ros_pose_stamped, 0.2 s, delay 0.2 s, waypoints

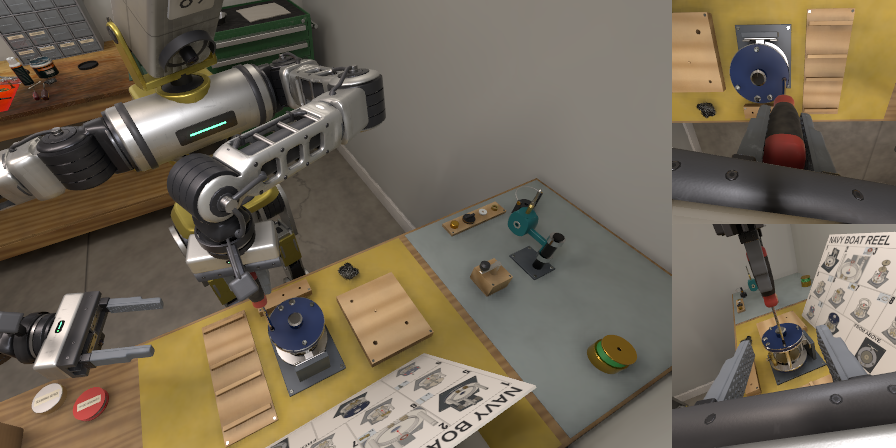R 367 -239 236, 44 88 -18, 89 -45 0, 66. L 419 -84 256, 0 0 -100, -42 -91 0, 29. Base. Camera 716 -120 692, -55 37 -75, 60 80 -5
right_pose: {position: {x: 0.3668, y: -0.2395, z: 0.2365}, orientation: {x: -0.652, y: -0.403, z: -0.547, w: 0.336}}
right_gripper: {position: 0.0657}
left_pose: {position: {x: 0.4190, y: -0.0842, z: 0.2563}, orientation: {x: -0.976, y: 0.217, z: 0.002, w: 0.002}}
left_gripper: {position: 0.0289}
base: {forward: 0.0000, left: 0.0000, turn_left: 0.000}

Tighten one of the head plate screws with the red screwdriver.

right_pose: {position: {x: 0.3666, y: -0.2395, z: 0.2367}, orientation: {x: -0.652, y: -0.403, z: -0.547, w: 0.336}}
left_pose: {position: {x: 0.4179, y: -0.0847, z: 0.2611}, orientation: {x: -0.985, y: -0.175, z: 0.001, w: 0.001}}
left_gripper: {position: 0.0000}
base: {forward: 0.0000, left: 0.0000, turn_left: -0.001}
